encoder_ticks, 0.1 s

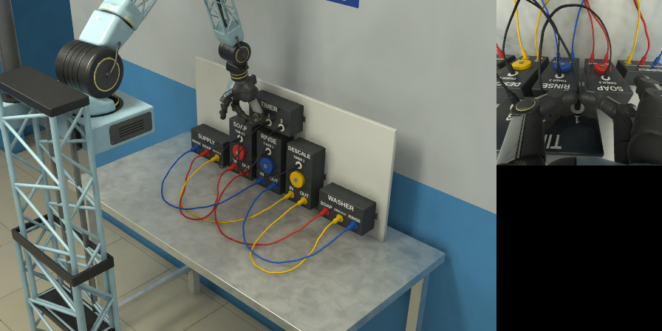R joints -8 47 -4 114 13 6 -96, 703 46 316, 23 -1 -97, 1 100 -1, 0, tips 0 -14 160, 30 103 172, 0 8 162, -30 103 172. Torso joints 904. Camera -898 -1564 1382, 62 62 -48, 71 -71 0
1954,2577,1999,3351,2191,2120,953,0,0,-14,160,30,103,172,0,8,162,-30,103,172,904

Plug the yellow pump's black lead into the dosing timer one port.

1956,2576,2002,3354,2189,2111,952,17,0,-22,158,30,123,159,0,20,159,-30,122,160,904
